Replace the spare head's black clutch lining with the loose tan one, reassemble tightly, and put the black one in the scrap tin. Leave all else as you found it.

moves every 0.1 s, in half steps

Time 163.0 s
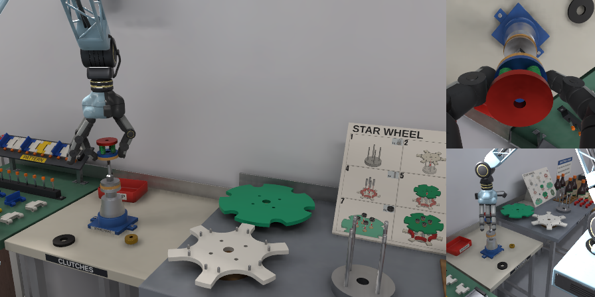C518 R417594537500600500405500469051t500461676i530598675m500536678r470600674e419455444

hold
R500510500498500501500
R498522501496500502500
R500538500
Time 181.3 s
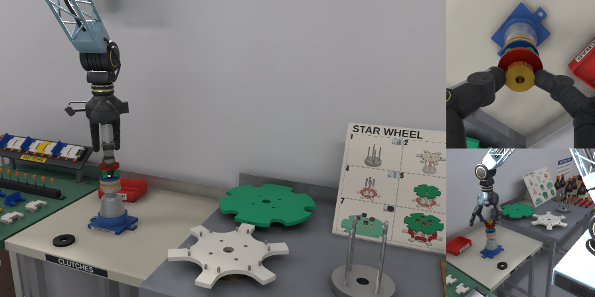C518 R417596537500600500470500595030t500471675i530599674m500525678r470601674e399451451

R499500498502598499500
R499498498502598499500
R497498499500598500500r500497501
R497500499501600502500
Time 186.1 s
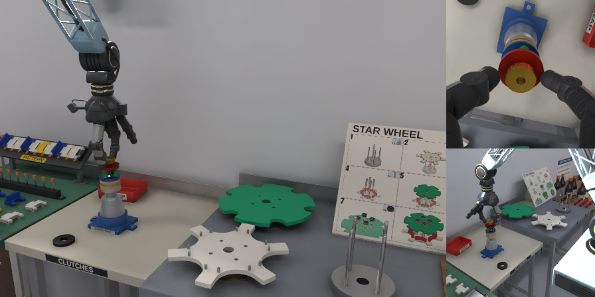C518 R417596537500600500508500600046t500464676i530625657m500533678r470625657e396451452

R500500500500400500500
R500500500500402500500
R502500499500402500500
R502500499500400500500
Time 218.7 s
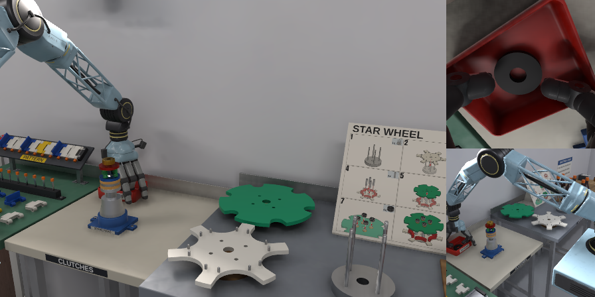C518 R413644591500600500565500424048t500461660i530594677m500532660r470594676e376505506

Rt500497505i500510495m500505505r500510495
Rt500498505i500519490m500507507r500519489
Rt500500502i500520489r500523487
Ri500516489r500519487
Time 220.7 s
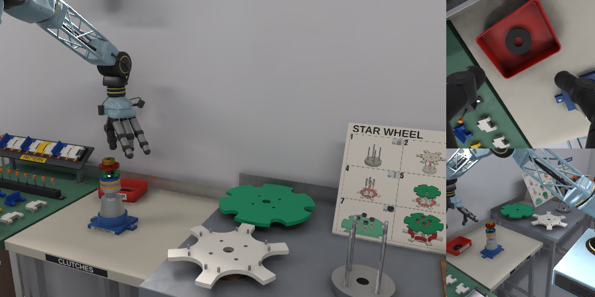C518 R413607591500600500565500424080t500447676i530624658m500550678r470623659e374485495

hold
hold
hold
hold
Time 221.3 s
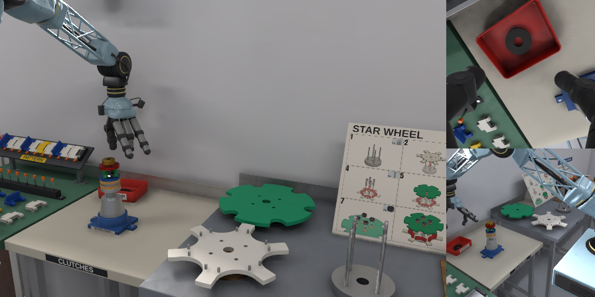C518 R413607591500600500565500424080t500447676i530624657m500550678r470623659e374486495

done
